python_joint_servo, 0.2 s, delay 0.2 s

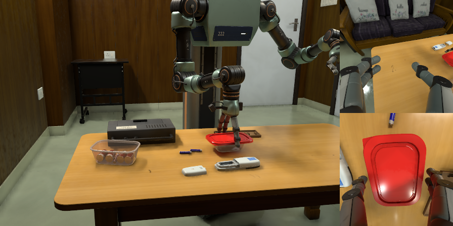R joints -1 1 108 1 -107 -163, 405 -242 50, 0 0 -100, -96 29 0, 126, tips 0 -74 146, 12 73 147, -12 73 147. L joints 2 42 121 64 -60 71, 541 236 283, 64 -53 -56, -64 -77 0, 68, tips 0 43 146, 12 -42 147, -12 -43 147. Torso joints 442. Base. Camera 1247 -982 420, -84 48 -24, 50 87 0
right.servo_j([-0.022, 0.020, 1.884, 0.020, -1.860, -2.841])
right.gripper.move(0.126)
right.move_thumb(0.000, -0.074, 0.146)
right.move_index(0.012, 0.073, 0.147)
right.move_middle(-0.012, 0.073, 0.147)
left.servo_j([0.030, 0.725, 2.105, 1.117, -1.054, 1.233])
left.gripper.move(0.068)
left.move_thumb(0.000, 0.043, 0.146)
left.move_index(0.012, -0.042, 0.147)
left.move_middle(-0.012, -0.043, 0.147)
torso.move(0.442)
base.move(0.000, 0.000, 0.000)

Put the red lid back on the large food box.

right.servo_j([-0.022, 0.020, 1.885, 0.020, -1.860, -2.841])
right.gripper.move(0.109)
right.move_thumb(0.000, -0.065, 0.146)
right.move_index(0.012, 0.061, 0.147)
right.move_middle(-0.012, 0.062, 0.147)
left.move_index(0.012, -0.043, 0.147)
left.move_middle(-0.012, -0.042, 0.147)
